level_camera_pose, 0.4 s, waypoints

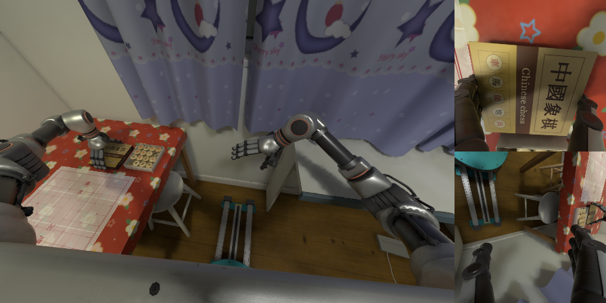R 91 488 367, -57 82 5, -81 -58 7, 126, tips 0 -75 145, 23 74 147, 0 74 147, -23 74 147. L -620 633 511, 0 100 0, 16 0 99, 126, tips 0 85 139, 23 -84 140, 0 -84 140, -23 -84 140. Base. Head 5 50. Camera 651, 0 76 64, 100 0 0
R523622342443582505419442507126t500500500i500500500m500500500r500500500 L345658378500600500516500599126t500500500i500500500m500500500r500500500 B500500500 E500500

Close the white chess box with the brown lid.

R519624342435576508425435508120t500508500i500491500m500492500r500491500 L345654378500600499516500599126t500465511i500519507m500519507r500519507 E499500
